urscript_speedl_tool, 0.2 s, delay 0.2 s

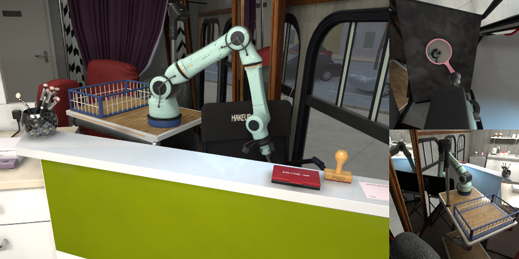R 345 583 1207, 34 93 -17, 48 -32 -81, 40. Camera 1439, 1 33 94, 100 -2 0

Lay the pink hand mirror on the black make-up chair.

speedl(in_tool([0.001, 0.012, -0.023, -0.04, 0.05, 0.01]), a=5)
rq_move(0)
